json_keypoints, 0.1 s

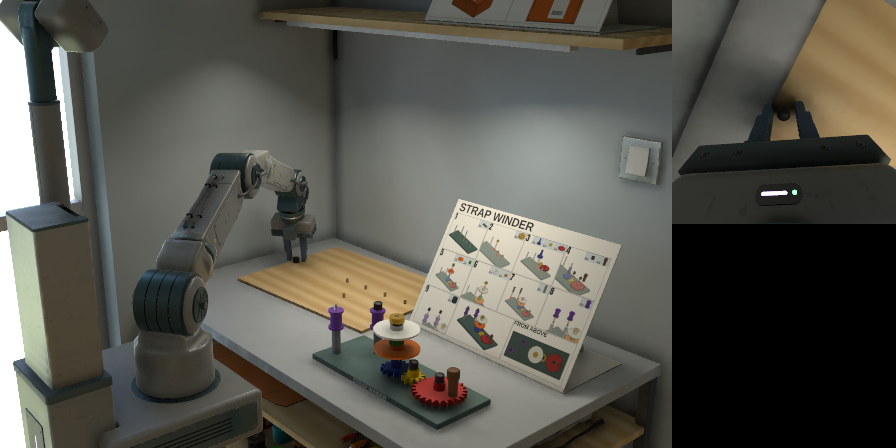R 655 443 25, 19 15 -97, 61 -79 0, 30. Base. Camera -577 -1307 793, 59 75 -30, 79 -62 -1
{"arm": {"points": [632.5, 425.3, 141.8, 639.7, 462.5, 25.3, 670.1, 423.4, 25.3]}, "base": [0.0, 0.0, 0.000]}

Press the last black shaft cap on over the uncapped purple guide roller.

{"arm": {"points": [633.0, 425.6, 142.5, 649.3, 451.2, 26.0, 661.6, 435.4, 25.9]}, "base": [0.1, 0.0, 0.000]}
